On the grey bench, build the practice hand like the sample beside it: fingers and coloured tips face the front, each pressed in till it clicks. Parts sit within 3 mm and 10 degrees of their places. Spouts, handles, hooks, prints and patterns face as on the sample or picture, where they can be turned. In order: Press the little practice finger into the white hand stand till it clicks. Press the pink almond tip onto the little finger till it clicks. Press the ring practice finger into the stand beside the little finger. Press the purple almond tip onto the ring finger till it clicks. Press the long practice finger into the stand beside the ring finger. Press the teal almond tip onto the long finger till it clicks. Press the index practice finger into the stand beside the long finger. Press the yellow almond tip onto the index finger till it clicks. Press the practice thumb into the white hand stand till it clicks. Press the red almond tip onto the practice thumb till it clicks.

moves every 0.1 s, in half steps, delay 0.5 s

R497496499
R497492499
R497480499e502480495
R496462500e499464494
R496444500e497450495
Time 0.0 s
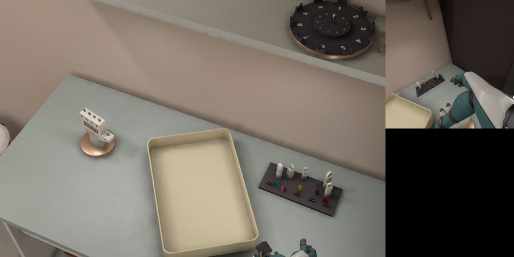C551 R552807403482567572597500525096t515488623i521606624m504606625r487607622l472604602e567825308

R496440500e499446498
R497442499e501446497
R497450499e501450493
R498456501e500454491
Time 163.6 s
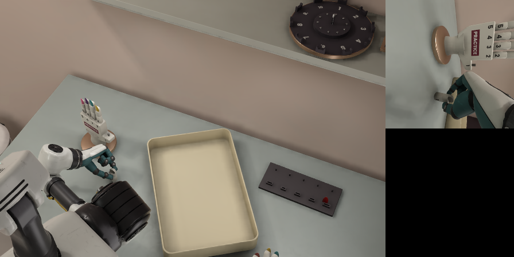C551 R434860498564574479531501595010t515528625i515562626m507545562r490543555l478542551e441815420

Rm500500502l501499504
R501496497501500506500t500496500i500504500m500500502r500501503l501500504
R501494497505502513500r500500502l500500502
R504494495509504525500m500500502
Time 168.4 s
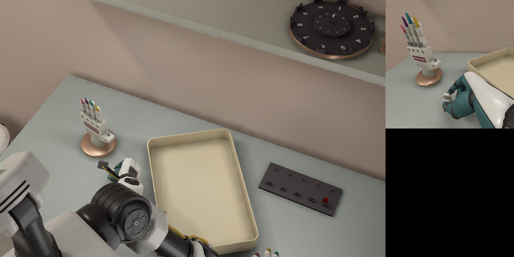C551 R436860497442574533549500587007t515530624i516560625m507544566r490540559l479539553e501814397

R492412518500504500500m500500499r500501499l500501499
R489406535500508500500
R484408554500510500500
R479418570498514501500
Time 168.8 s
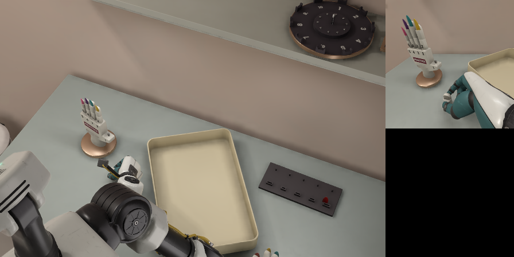C551 R436858497442574533549500587007t515530624i516560625m507545563r490541557l479541552e502813398

R478436578498516501500
R483458577500516500500
R490482567500512500500
R499506544500508500500
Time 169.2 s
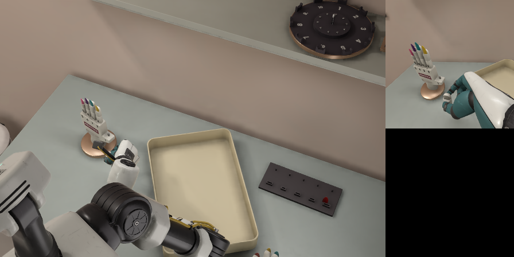C551 R435841502443574535552500585007t515530624i516560625m507545562r490542556l478542551e506810405

R503516523
R504512507
hold
hold
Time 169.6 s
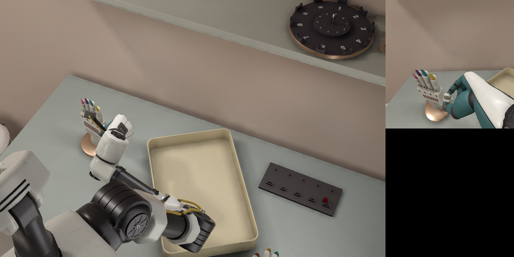C551 R431830518446574540560501580007t515530624i516560625m507545562r490542556l478542551e497810419

hold
R497498499
hold
R499500498498500501500
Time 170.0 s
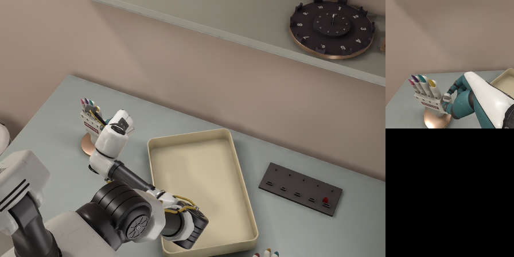C551 R432832523447574541562501578007t515530624i516560625m507545562r490542556l478542551e493811422

R499502498
R499506498
R497508499
R498510496
R498510496
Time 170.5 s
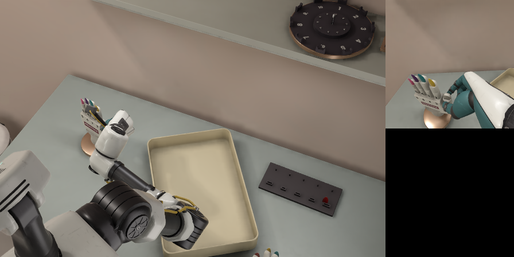C551 R432832523447574541562501578007t515530624i516560625m507545562r490542556l478542551e493811422

R499510498
R497508499
hold
hold
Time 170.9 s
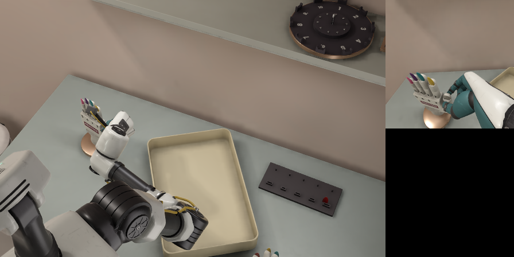C551 R432834523447574540562502578007t515530624i516560625m507545562r490542556l478542551e492811422

R499498498
hold
hold
R497498499
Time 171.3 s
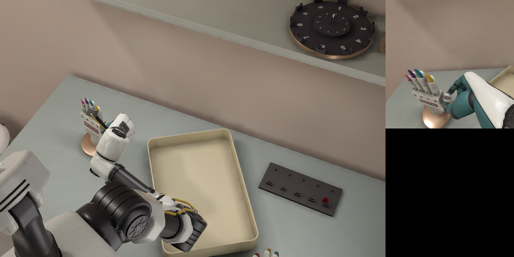C551 R432836523446574541562502578007t515530624i516560625m507545562r490542556l478542551e492812421

hold
hold
R497502499t503520494i503481493m500500501r500500501l500500501
R497508499t504530488i505471486
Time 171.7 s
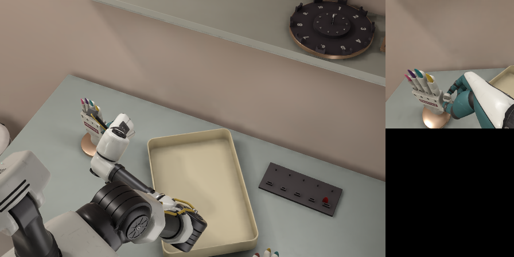C551 R432836523447574541562502578007t515530624i516560625m507545562r490542556l478542551e492812421

R497512499t504533486i506468484r500501500
R497514499l501500500
R497518499
R498522501l500500499
R500522500
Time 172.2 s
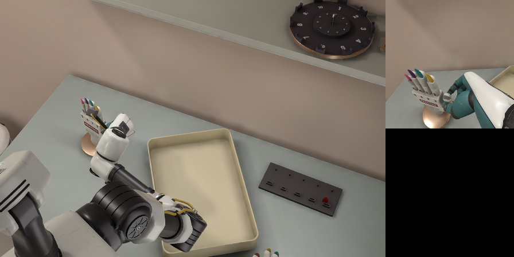C551 R432836523447574541562502578006t516531624i516560625m507545563r490542557l478542551e492812421

R502522499
Ri505468483m500500499r500500499
hold
hold
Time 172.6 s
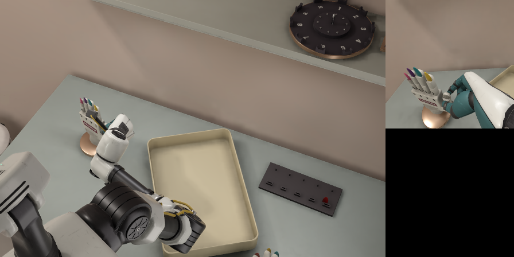C551 R431837523446573541562501578006t518531624i517559625m507545563r490543557l478542552e491812420

hold
R499526498
R499532498
R499538498
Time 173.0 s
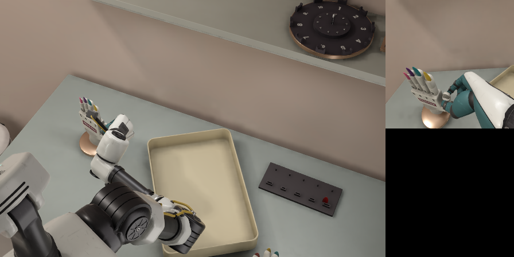C551 R431837523446573542562501579006t519531624i517559625m507545563r490543556l478542551e491812420

R500542500
R502540499
R502540499
hold
hold
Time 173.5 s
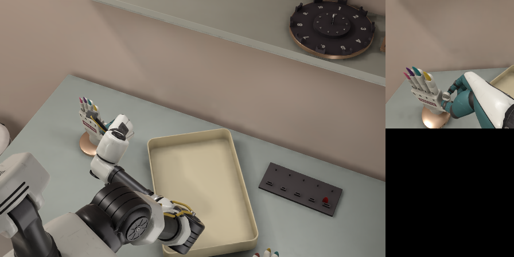C551 R431837523446573542562501579006t520531624i517559625m507545562r490543556l478542551e490813420

R499518498496502497500t498525490i504476489
R499502498500500500500t499509497i501491497
R499498498t500499500i501501500
R500496496t501498500i501503500
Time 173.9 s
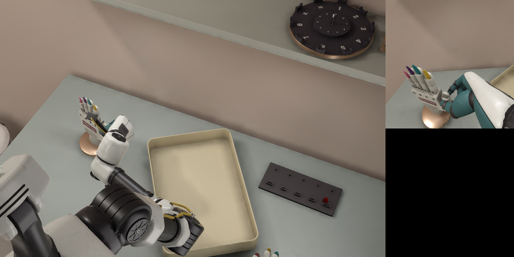C551 R431838523445572542561500579006t522531624i517558625m507545562r490543556l478542551e490813420

R509490486498502492500t500496500i500505500
R524482480496502484500t493503500i499503500m499499512r500497510l501497508
R553486476491504471500t493505500i499498500l501497509
R580498475486506457500t496513497i500490497m500500507r500499506l501499505
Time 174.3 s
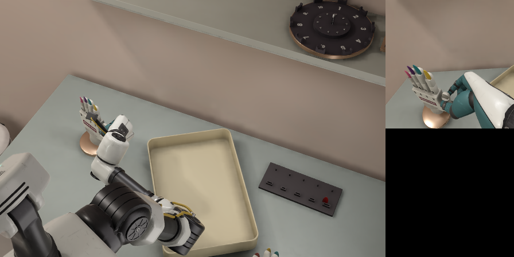C551 R431838523445572542561500579007t521529624i516558625m507545562r490543556l478542551e490813420

R598506475482506450500t500518494i502483494m500500498r500501498l500501499
R605508475480506447500t499498501i499504501m500500501r500500501l500500501
R605508475479506448500l500500502
R605508475475508450500
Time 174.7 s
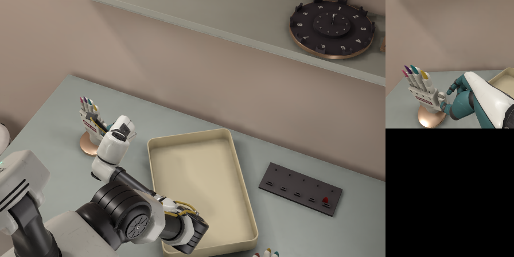C551 R435836521451577541562498578010t518528624i516563625m506543569r490541561l478539555e493812419

R607506474474510452500
R608504476474510452500
R608504476474512455500
R608502478473512458500
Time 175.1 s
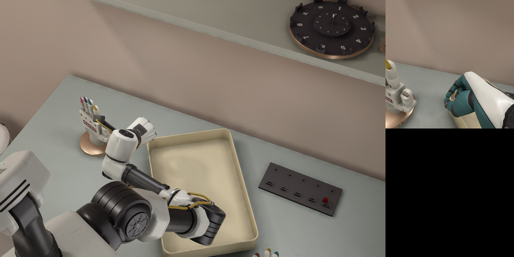C551 R456839515481593532563486577000t515537623i516557624m506544573r490540564l478539558e504805422

R611502479472514461500
R609500480472516465500
R608500478473516467500
R611498479474516469500
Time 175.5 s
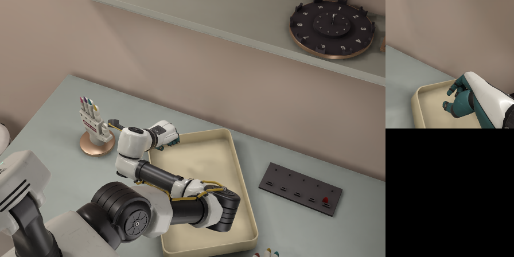C551 R479841510515598516561479576007t515531625i515562625m506544574r490540566l478539559e513796425

R611498479475518470500
R611498479477518474500
R612502476477516478500
R612504476479514482500
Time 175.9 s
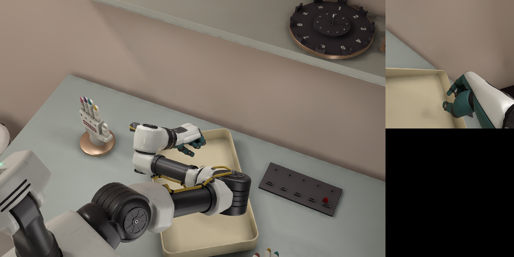C551 R502841505540592494563477574007t515531625i515562625m506544574r490540566l478539559e520785430

R613508473483512486500
R614514471485510490500
R612518467488508495500
R610520463490506499500
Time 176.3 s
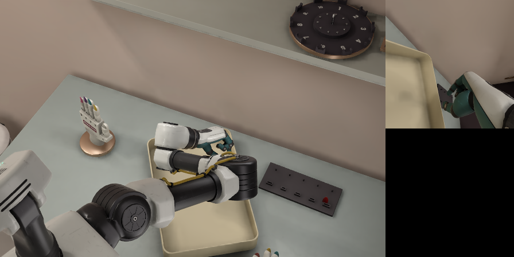C551 R526842500554580474567477570007t515531625i515562625m506544574r490540566l478539559e524774434

R610518463491502500500
R607518463495500503500
R607516458496500505500
R606512456498498505500
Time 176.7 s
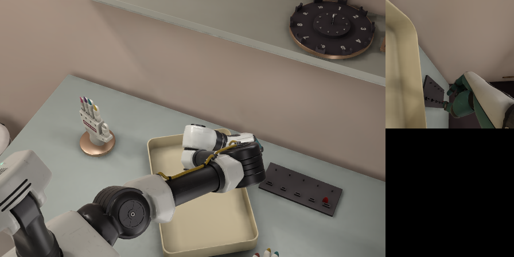C551 R549845494558571460571480567007t515531625i515562625m506544574r490540566l478539559e527765436

R600508458499498507500
R588504461501496506500
R565504469
R542506477501498502500
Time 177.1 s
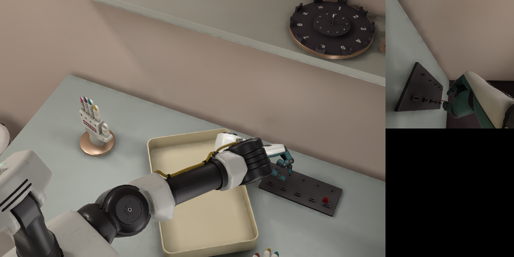C551 R572850487557569455573484567007t515531625i515562625m506544574r490540566l478539559e530760435

R517504486
hold
hold
hold
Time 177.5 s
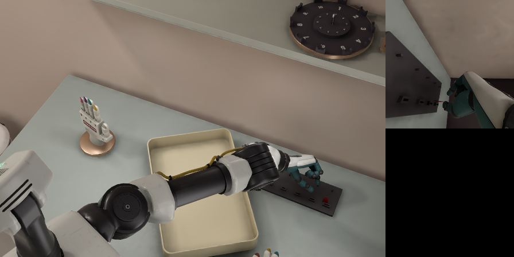C551 R592853479554571455572488568007t515531625i515562625m506544574r490540566l478539559e533759430

hold
R496492497
R495490496
R494488497
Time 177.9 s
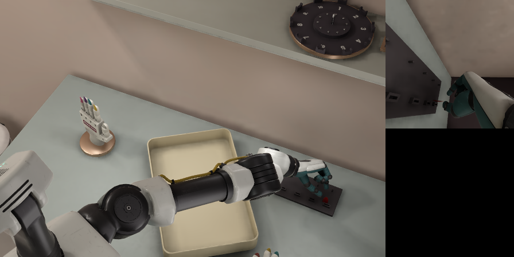C551 R596855477554572456572488568007t515531625i515562625m506544574r490540566l478539559e534763426

hold
hold
hold
R504504491
R511514483
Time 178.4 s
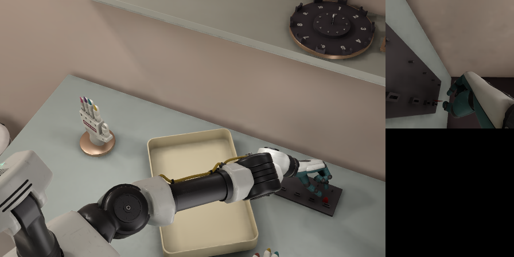C551 R596854477554572456572488568007t515531625i515562625m506544574r490540566l478539559e534762426

R514520479502498499500
R510518481t500507500i500496501
R503510489
R497502495t500507500i501494500
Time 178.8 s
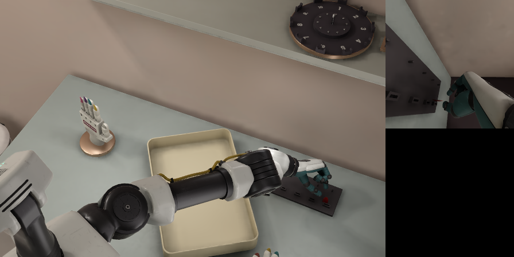C551 R596854477554572456572488568007t515531625i515562625m506544574r490540566l478539559e534761427

Rt500506499i501492499
Rt500506499i501493499
Ri501495499
Rt501507497i501492497m500500497r500500497l501500498
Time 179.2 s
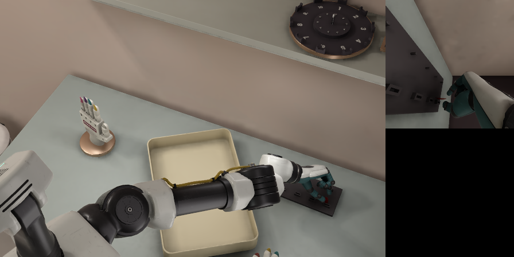C551 R599858474554572457571488569005t515533625i515562626m506544574r490540566l478539559e534769422

hold
Rt501508497i501492497m500500497r500500497l501500497
Ri501493498m500500497r500500497
R495486503498500501500m500500497r500500497l500500498
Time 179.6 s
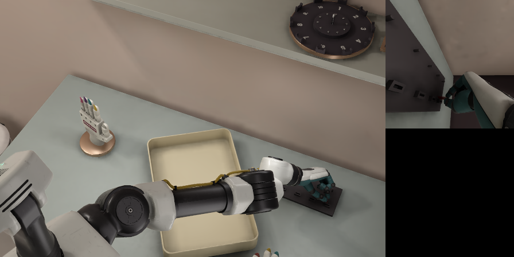C551 R599859473554572457571488569000t515540624i516554626m506544574r490540566l478539559e534770421

R492470511496498500500t501508498m500500497r500500497l500500498
R474462528485490501500
R444466548471480502500m500500497r500501498l500501498
R420474566461472503500
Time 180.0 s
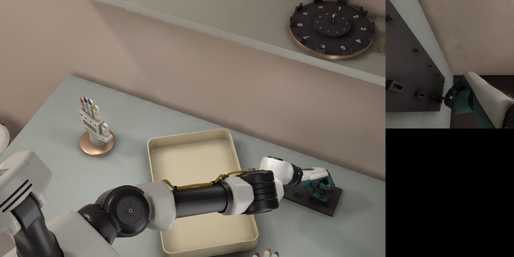C551 R599859473554572457571488569000t515541624i516553625m506544571r490540563l479540557e534770421

R412476573455468506500
R410476573454466507500m500501499r499501499l500501499
R409474572456464508500
R405474567458462511500
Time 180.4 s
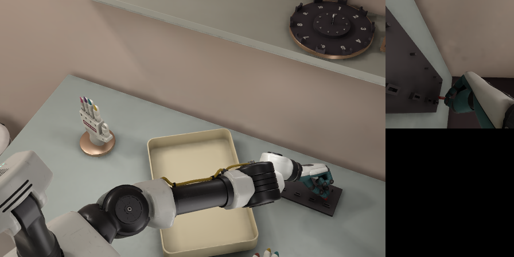C551 R597856476555570455570491571000t515541624i516553626m506544567r490540559l479540554e534765424

R405472565459460513500
R403472561462458514500
R399472557466456516500
R399474552467454518500
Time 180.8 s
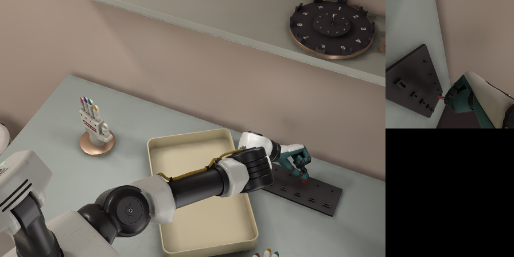C551 R582852490563558449553516584000t515541624i516553626m506544565r490541558l479541553e530764432

R398474551469452519500
R395478545473452521500
R395478541477452521500
R394478535480450522500
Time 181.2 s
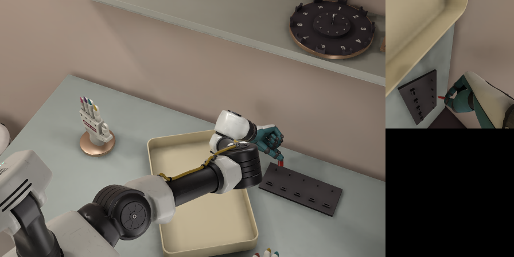C551 R563847504573550453526544586000t515541624i516553626m506545565r490542558l478541552e525767437

R394480530480450522500
R394478527483448523500
R392480522486448524500
R396478518487448523500
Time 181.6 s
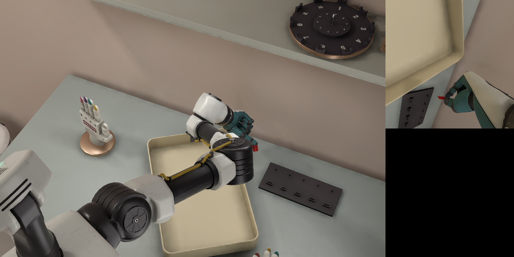C551 R543843515579551467492563578000t515541624i516553626m506545565r490542558l478541552e521768442

R394480514490448524500
R397480510490448524500
R400480504492448523500
R402480499493448524500
